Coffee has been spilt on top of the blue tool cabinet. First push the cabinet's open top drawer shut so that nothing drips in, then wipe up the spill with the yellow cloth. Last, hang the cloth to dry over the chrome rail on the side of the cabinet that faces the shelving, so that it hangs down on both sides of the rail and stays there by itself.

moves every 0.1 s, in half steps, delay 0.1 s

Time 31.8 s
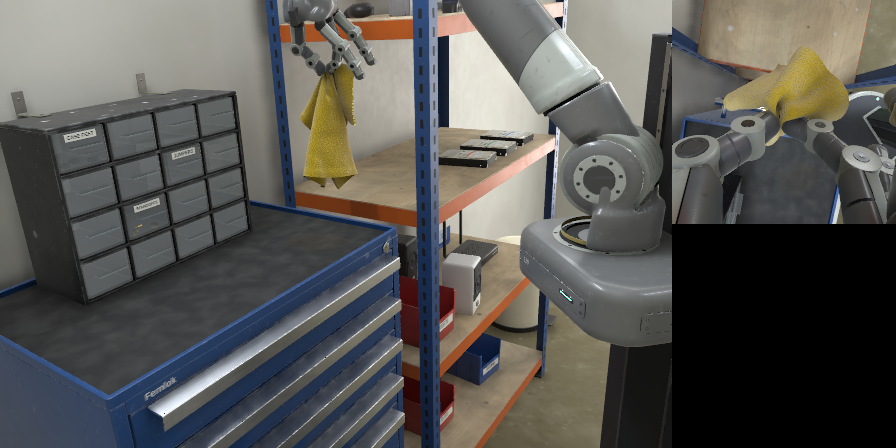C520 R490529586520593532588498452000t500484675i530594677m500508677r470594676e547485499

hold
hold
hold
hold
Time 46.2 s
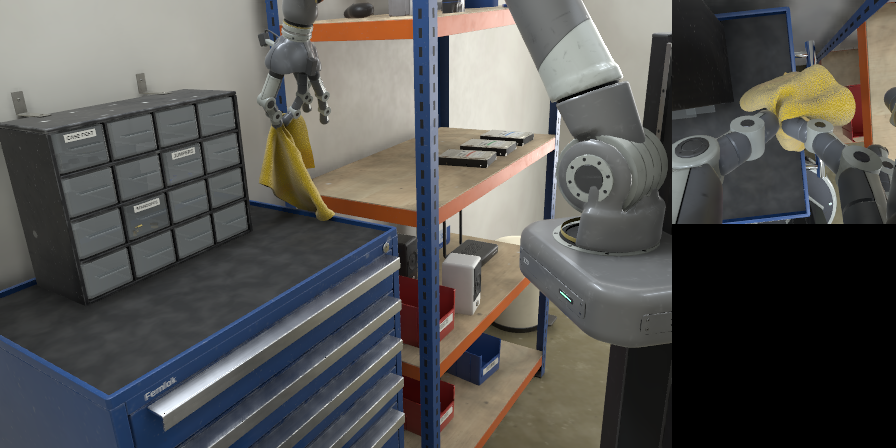C520 R466553571475593525571500570001t500483676i530595676m500508677r470594677e563476496

hold
hold
hold
R503514499
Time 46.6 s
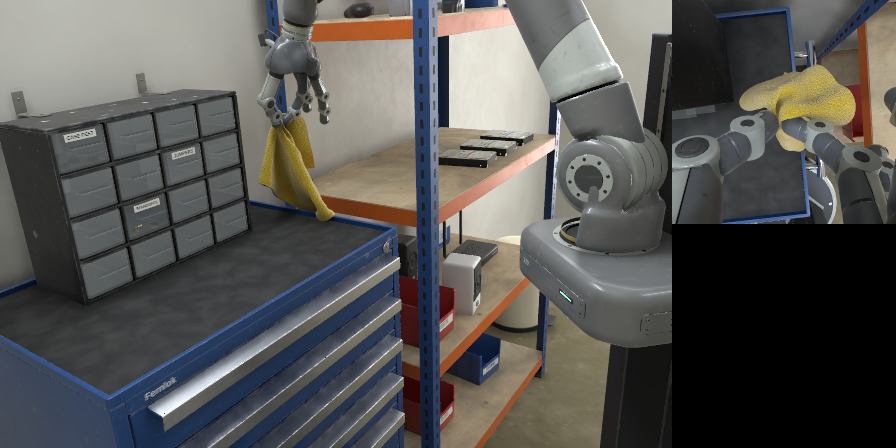C520 R466553571475593525571500570001t500483676i530595676m500508677r470594677e563476496

R507530499
R509542500
R512550499500502500500
R515554501500504500500
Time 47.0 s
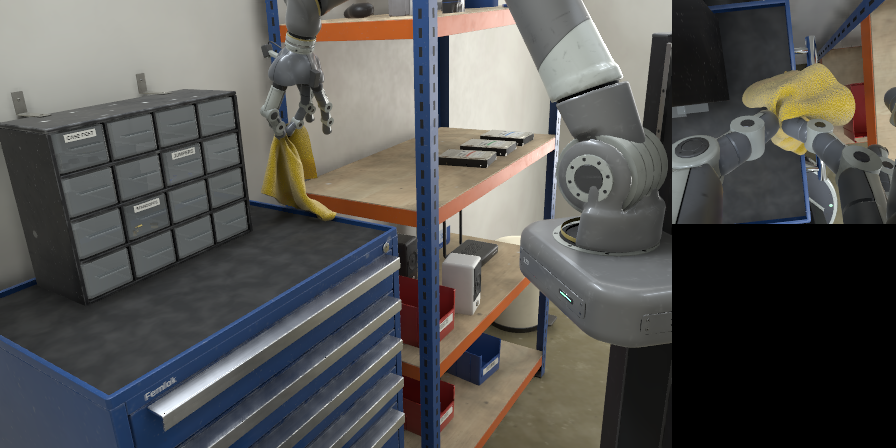C520 R468560571475593525571500570001t500483676i530595676m500508677r470594677e563476496

R520554505500508500500
R528554511500514500500
R532552516500520500500
R532546516499528497500
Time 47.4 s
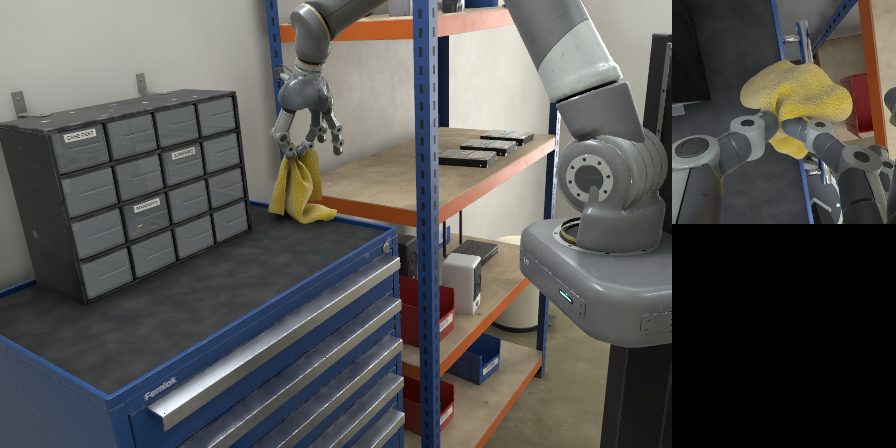C520 R472571572476593527576500565001t500483676i530595676m500508677r470594677e563476496

R531540515497534496500t500513495m500481491
R524532514495534496500
R523526513494534495500t500516493m500477488
R519522511495536496500t500519491m500473485e481512511
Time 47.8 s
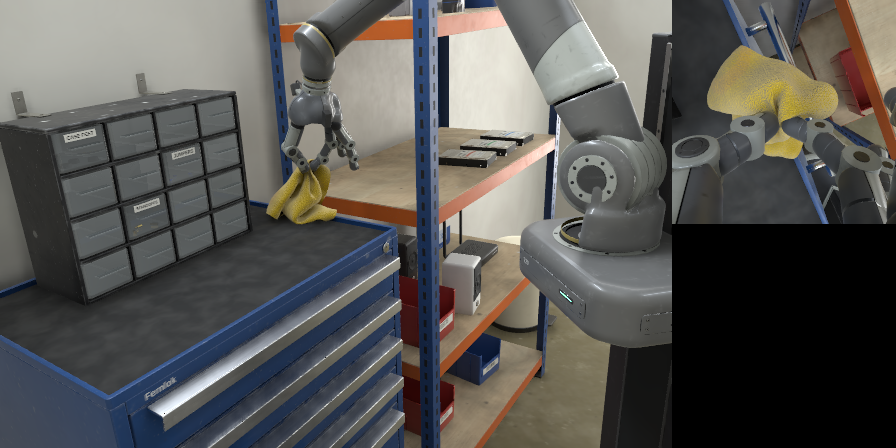C520 R478580575485595529589500546001t500484676i530595676m500508677r470594677e559478497

R516520512495536496500t500521490m500470483
R518520513497536496500t500523489m500466480
R517520515499536497500t500526487m500463477
R515518514501536498500
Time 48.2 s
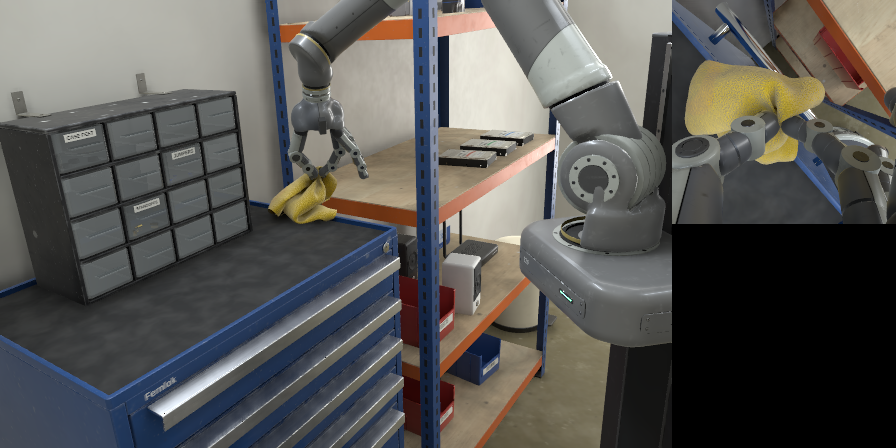C520 R483585578495596528598499520000t500484675i530595676m500507677r470594677e555481499

R514516518501536498500
R515514520504534497500
R515514520505534498500
R514512518507536499500
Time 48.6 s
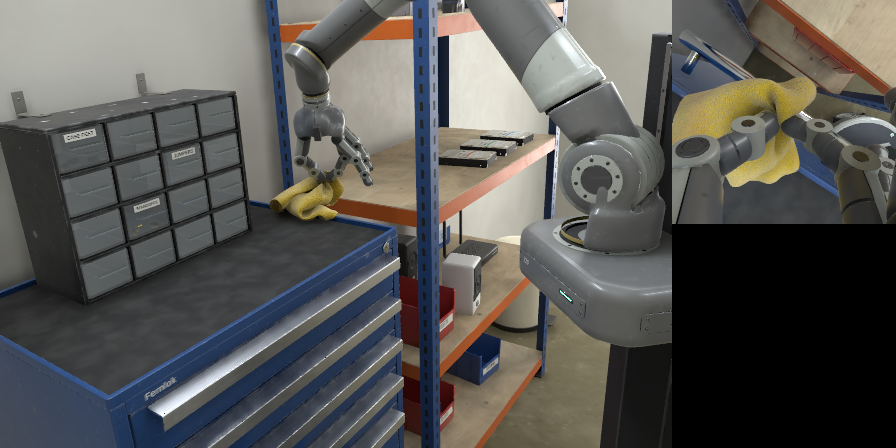C520 R486589582504596529600498493000t500484675i530595676m500507677r470594677e550484500

R514512518507536499500
R513512519507536499500
R512514521507534499500
R514520522508534497500
